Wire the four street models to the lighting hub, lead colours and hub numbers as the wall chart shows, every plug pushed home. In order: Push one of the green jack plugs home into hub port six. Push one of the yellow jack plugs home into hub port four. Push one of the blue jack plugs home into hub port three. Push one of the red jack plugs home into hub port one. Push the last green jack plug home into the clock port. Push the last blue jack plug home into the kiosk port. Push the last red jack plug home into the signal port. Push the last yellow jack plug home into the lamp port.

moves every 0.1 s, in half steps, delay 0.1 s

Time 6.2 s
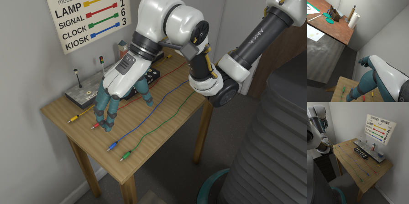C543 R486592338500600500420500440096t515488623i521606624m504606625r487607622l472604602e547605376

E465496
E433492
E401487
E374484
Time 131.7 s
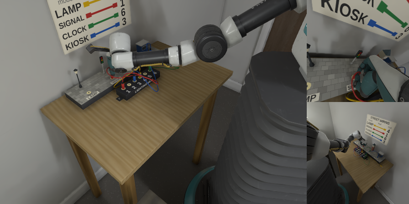C543 R454646450485599497476499597000t518537606i519554608m507545563r490543556l478542551e545589411

hold
hold
R505516496
R505506496
R502498497
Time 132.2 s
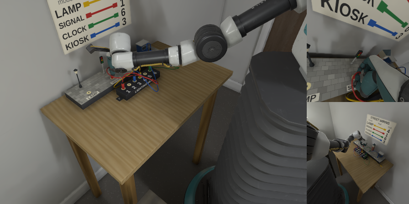C543 R454646450486599497476500597000t518538606i519555608m507545563r490543556l478542551e545589411

R502494497
R502492497
hold
Rt504525480i506474479l500501499
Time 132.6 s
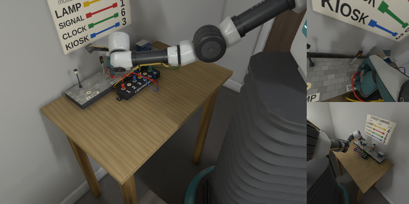C543 R454645450487599496476500597000t518538607i519555609m507545563r490543556l478542551e545589411

Rt503521484i505477483m500501498r500501498
Rt502518488i504480487l500501498
Rt502516489i504483488m500500499r500500499l500500499
R502498497t501508495i502492493m500499505r500497503l500500502
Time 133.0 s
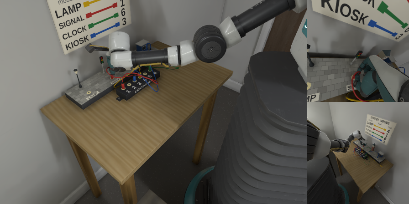C543 R454645450487599496476500597000t518538607i519554609m507546561r490544554l478543549e545589411

Rt500498498i500504497m500499507r500498506l501497507
Rt500494500i499508499m500499509r500498510l501497509
R503484499t500493501i498509500
R510464503t500495501i499506501m500500506
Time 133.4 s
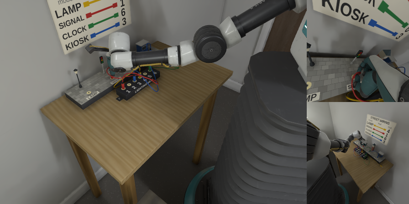C543 R454645450487599496476500597004t518533607i518561608m507544570r490541564l478539558e545590410

R521438508503498499500i500501500m500500504r500500502
R533416515503496495500i500499500l500500501
R546404525506492490500
R555408537508488486500
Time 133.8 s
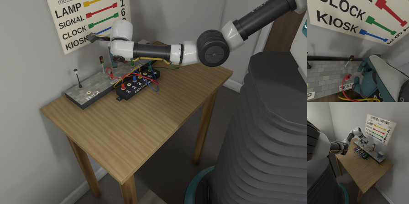C543 R460631453489599498474499596007t518531607i518562608m507544574r490541566l478539559e549594411

R563424547510484483500t500501500
R570438558511482481500
R576456568511482481500
R580472573512480479500
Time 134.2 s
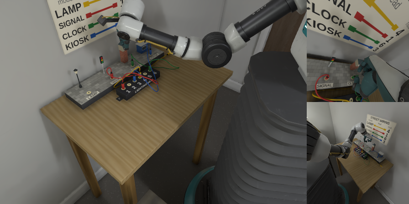C543 R473618465501600505462496593006t518532607i518562608m507544574r490541566l478539560e554599417

R580486573512480479500
R580496573515480479500
R582504574515480479500
R582510574513478478500
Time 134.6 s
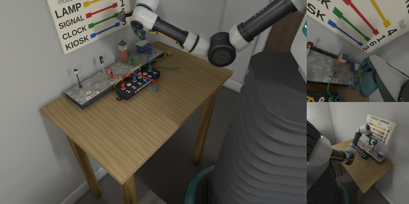C543 R489618480514598515449494586006t518532607i518562608m507544574r490541566l478539560e564605428

R583516572512478479500
R581524571512480479500
R579534568514480480500
R573544564514480480500
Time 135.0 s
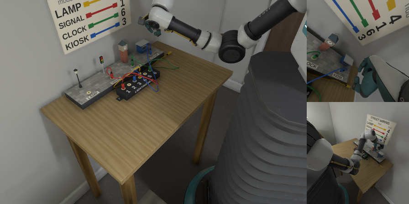C543 R506623495524594526436495577006t518532607i518562608m507544574r490541566l478539560e579609441

R569558560512480479500
R562570553511482481500
R550582541509484485500
R537588529510486487500
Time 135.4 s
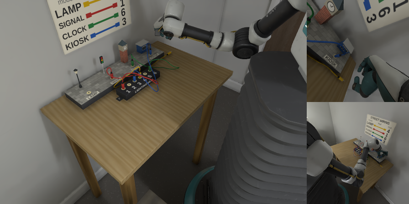C543 R518636507532588536427499568006t518532607i518562608m507544574r490541566l478539560e594611448

R523584516508490491500
R510568506
R504544500
R501520498500500500500
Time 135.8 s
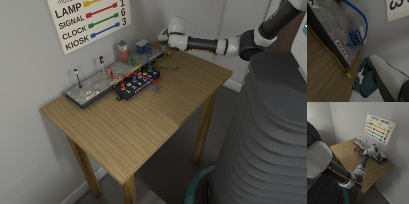C543 R521650510534585541424500565006t518532607i518562608m507544574r490541566l478539560e598612446

hold
hold
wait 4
R498496499
hold
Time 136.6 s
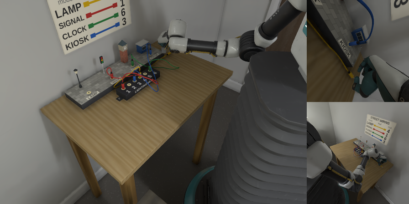C543 R521651510534585540424500565006t518532607i518562608m507544574r490541566l478539560e598613446

hold
R501496498
hold
R503498499
R509516505
R513532513
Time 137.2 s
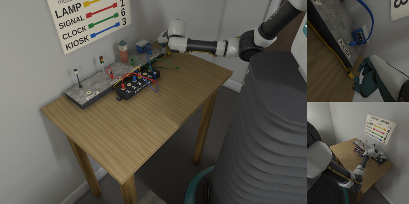C543 R521652510534585540424500565006t518532607i518562608m507544574r490541566l478539560e598612446

R512540512
R506532506
R501518498
hold
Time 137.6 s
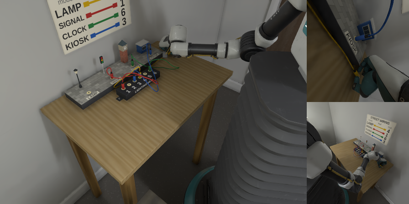C543 R523659512534585541424500565006t517532607i518562608m507544574r490541566l478539560e598613445

hold
hold
Rt500504500i500495500
hold
hold
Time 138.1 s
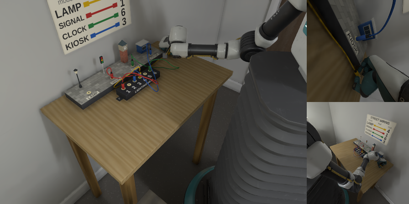C543 R523659512534585541424500565002t517535607i518559608m507544574r490541566l478539560e598613445

Rt500498500i500499500
Rt501501498i501497498m500500499r500500499l501500499
Rt501505496i501493496m500500497r500500497l501500497
Rt501509495i501492495
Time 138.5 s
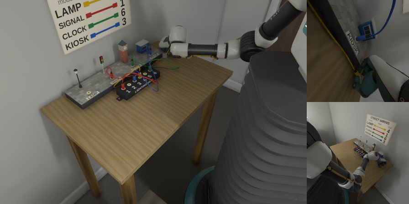C543 R523659512534585540424500565001t518534606i519558607m507544573r490541565l479539558e598613445

Rt501506497i501494497m500500497r500500497l501500497
Rt501504499i501496499m500500497r500500497l501500498
Rt500503499m500500497l500500498
Rm500500497r500500497l500500498
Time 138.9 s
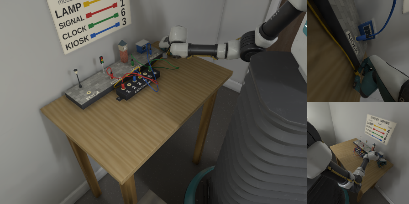C543 R523659512534585540424500565001t518535606i519558607m507544569r490541561l479539555e598613445

Rt500504498m500500497l500500498
R503498502t501506497i501494497m500500497r500501497l500501498
R509496508t501507497m500500497l500501498
R515494514t501508496i501493496m500500497
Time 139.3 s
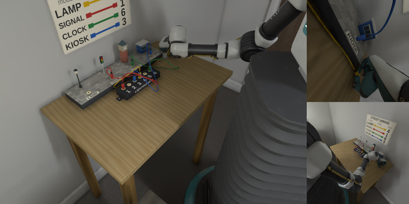C543 R523659512534585540424500565001t518535606i519557607m507544566r490541558l479540553e598613445

R518494520t501507497i501494497m500501498r499501498l500501499
R517494519t500504498i500496498m500501498l500501499
R514498515t500503499i500497499m500501499r499501499
R509498508r500501500
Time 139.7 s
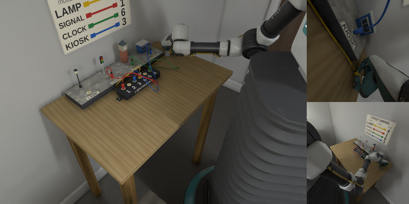C543 R527659516534585540424500565002t518535606i518558607m507545562r490542556l478541551e602611449

Rm500500501
R501496498t500504498i501496498
hold
hold
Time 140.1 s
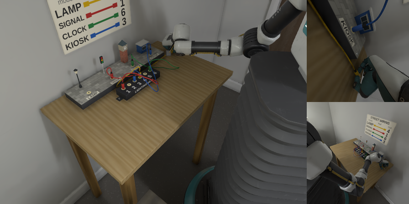C543 R527659517534585540424500565002t518535606i519558608m507545563r490543556l478542551e602611449

Rt500502499i500498499
Rt501500500i499500500
Rt500498500i499502500
Rt500496501i500503500
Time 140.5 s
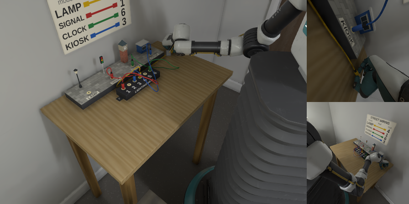C543 R527659517534585540424500565003t518534606i518558608m507545563r490543556l478542551e602611449

Rt500497500
Rt500499500i500503500m500499502r500499502l500499501
Rm500499505
Rm500499507r500498506l501498505
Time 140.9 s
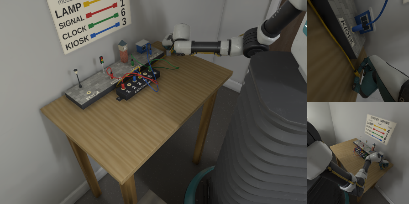C543 R527659517534585540424500565007t518531606i518561608m507544565r490542557l478541552e602611449

R498496496504500498500m500499507l500500504
R493496491511500490500m499500505l500499503
R491496488514500488500m499500503r500500502l500500502
R491496488516500489500m500500502r500500502
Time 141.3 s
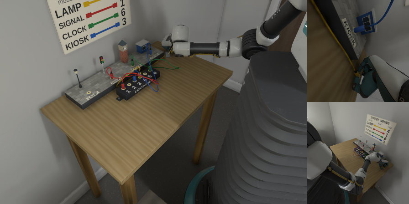C543 R526659516538581545424500565006t518531606i518562608m506543573r490540563l478539556e599612446

R494496490512500491500r500500502l501500502
Rm500500501r500500502
Rr500500502l500500502
hold
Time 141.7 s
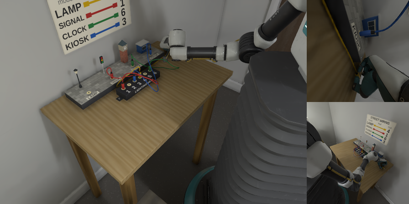C543 R525659515541577549424500565006t518531606i518562608m506543574r490540566l478539559e597613444

Rl500500501
hold
R502498497
R502502497
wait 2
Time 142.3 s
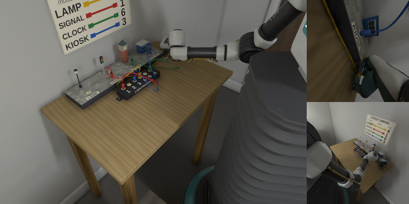C543 R526659515541577549424500565006t518532606i518562608m506543574r490540566l478539559e597613444

Rt500505500i500495500
hold
hold
Rt500499500
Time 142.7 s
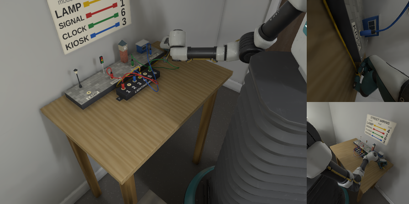C543 R525659515541577549424499565001t517535606i518559608m506543574r490540566l478539559e597613444

Rt501503497i501494497m500500499r500500499l501500499
Rt501509494i502489493m500500497r500500497l501500497
Rt502515491i503485491
Ri503486492m500500497r500500497l501500497
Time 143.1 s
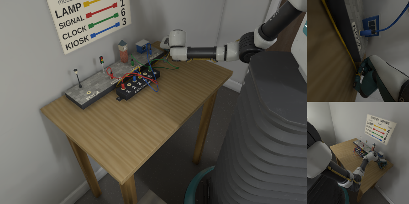C543 R526659515541577549424500565001t518535605i518558607m506543572r490540564l479539558e597613444

Rt502516492i503485492m500500497r500500497l500500498
Ri503484491m500500497l500500498
Rt502516491m500500497r500500497l500500498
Rm500500497l500501498
R501488498497502501500m500500497r500501497l500501498
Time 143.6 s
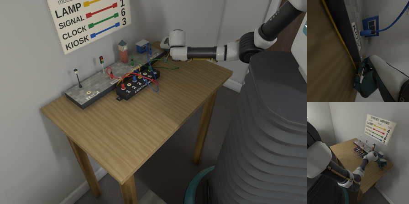C543 R525659515541577549424499565000t518535606i519558608m506543568r490540560l479540554e597613444

R501468498491502507500
R499444497486504515500t502514492i503486491m500500497r500501498l500501498
R497428493480504523500t501510495i502490494r500501498
R493422489473506526500t500507496i501493496m500501498
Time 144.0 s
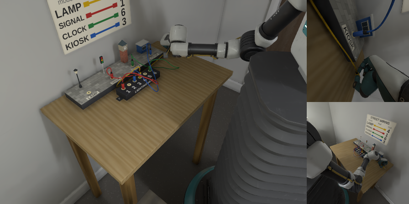C543 R525653514537582543425499566000t518535606i518558608m506543564r490541557l478541552e601611449

R489422487469506528500t500508496i501492496r499501499l500501499
R487430483469506528500t501509495i502491495m500502499r499501499
R483432481471506529500t501508496i502492495
R481436477471506529500t501507497i502493496r500501499
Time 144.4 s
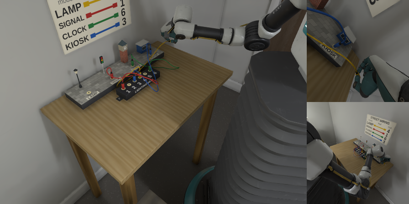C543 R523640512523594527427498569001t518535606i518558608m506545563r490542556l478542551e606606458

R478438475469506528500t501508496i501492495
R475440471469506528500t501507497i501493496
R471438467469506528500t501508496i501492495
R466442463472506528500t500507496i501493496
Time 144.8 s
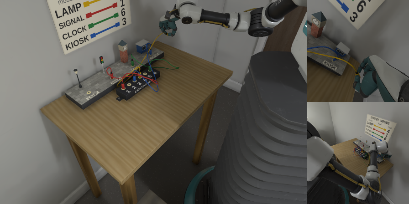C543 R518629506505600506431499572001t518535606i519558608m506546562r490543555l478542550e611597469

R466446463474506524500t501509495i501491495
R472458469483504518500t500508496i501492496
R485476482490502508500t501507496i502493496
hold
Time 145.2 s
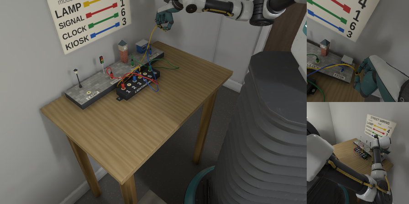C543 R511619499488599490434500575001t518535606i518558608m506546562r490543555l478542550e612590475

hold
hold
hold
hold
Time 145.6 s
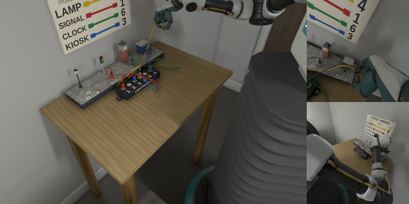C543 R511619499487599488434500575001t518535606i520558608m506546562r490543555l478542550e612590475

R500498500
hold
R499498497
hold
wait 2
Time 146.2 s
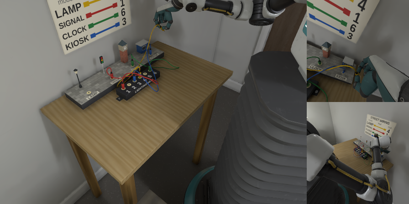C543 R510619499487599488434500575001t518535606i520558608m506546562r490543555l478542550e612590475

B500500504
B502502516
B503504533
B504506549
B505507561
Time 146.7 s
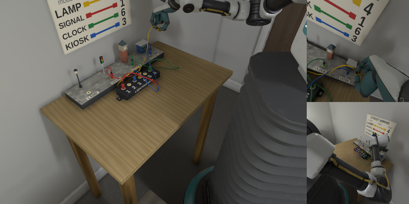C543 R504619494488598488431500572001t518535606i520558608m506546562r490543555l478542550e606590474

B507508567
R498498499 B507508568
B506507564
B504506555
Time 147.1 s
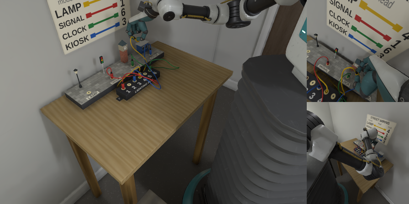C543 R475619465491599486417500556001t518535606i520558608m506546562r490543555l478542550e577590467

B503505541
R504494499500500503500 B502503526
R504496499
hold
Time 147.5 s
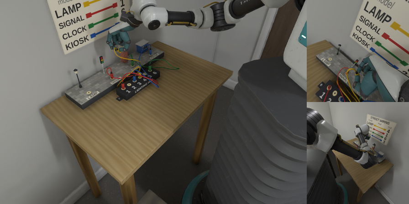C543 R464619449492598485411500546001t518535606i520558608m506546562r490543555l478542550e567590464

hold
hold
Rt502506497
hold
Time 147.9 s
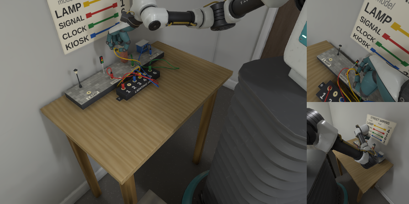C543 R464619450491598485411500547001t518535606i520558608m506546562r490543555l478542550e568590464

hold
hold
R487498487497508505500
R473498473492516512500
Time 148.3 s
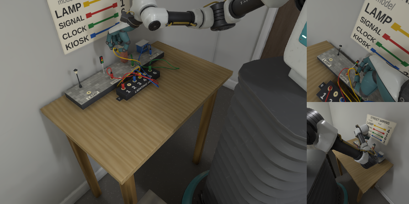C543 R464619449491598485412499547001t519535606i520558608m506546562r490543555l478542550e567591462

R462500461487524516500
R460502460487528518500
R460504463485528520500
R463504463483528521500
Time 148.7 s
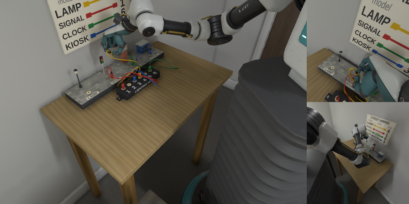C543 R456619442478595479421495561001t519535606i520558608m506546562r490543555l478542550e562603447

R464506467483528521500
R467508468486530521500
R468512469486530521500
R467512468485530520500t499508496i500492496
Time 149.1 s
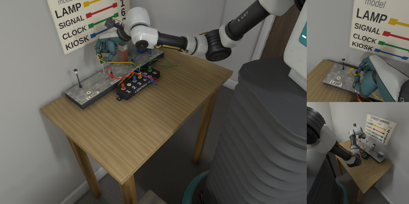C543 R448621436460588475435492576001t519535606i520558608m506546562r490543555l478542550e560610433

R468516469485528520500
R468518472485528520500
R469526474485528520500
R469528474485530522500
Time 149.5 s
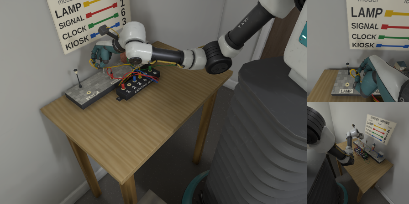C543 R442624431446581475450493586001t517535606i518558608m506546562r490543555l478542550e558612424

R471534477485530522500
R473542478485528520500
R475550481488522517500
R479558486490518513500
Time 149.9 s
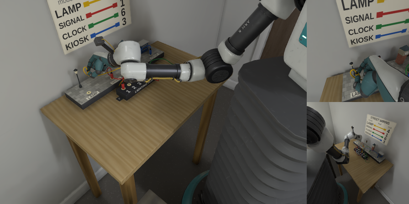C543 R434632427430568480470498596001t517535606i518558608m506546562r490543555l478542550e555613411

R485554494
R492544499
R498524501
R500508500
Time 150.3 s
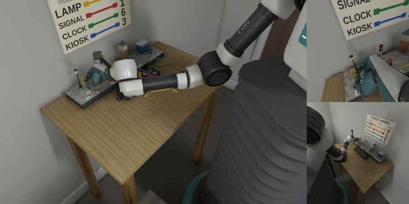C543 R431642425426565482476500597001t517535606i518558608m506546562r490543555l478542550e553613409

hold
hold
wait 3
R503494500
hold
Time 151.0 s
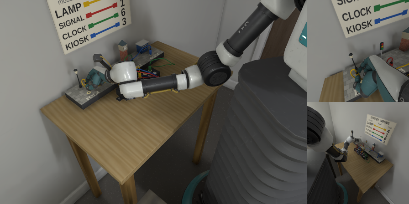C543 R431643426426565482476500597001t517535606i518558608m506546562r490543555l478542550e553613409

R504494499
hold
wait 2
R498502497
R495506497499500498500
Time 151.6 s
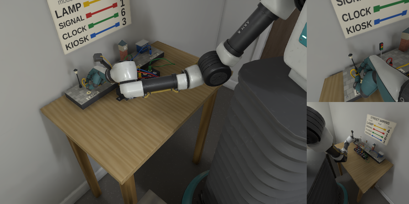C543 R431643426426565482476500597001t517535606i518558608m506546562r490543555l478542550e553613409

R498508497
R502506499
R503506498
R502504499
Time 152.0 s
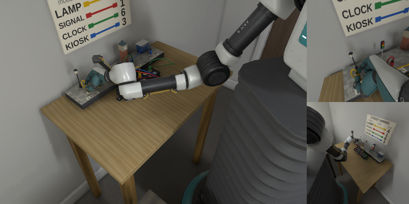C543 R430645425426565481476501597001t517535606i518558608m506546562r490543555l478542550e552612409

R502502499
R502500499
R502500499
hold
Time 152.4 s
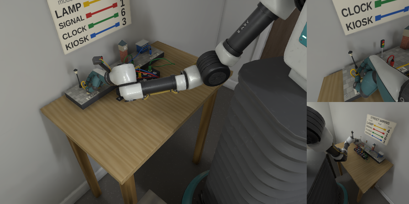C543 R430646425426565481476501597001t517535606i518558608m506546562r490543555l478542550e551612408

Rt502509496i502491495
Rt502510495i502489494
Rt502512494i503488493
R504498499
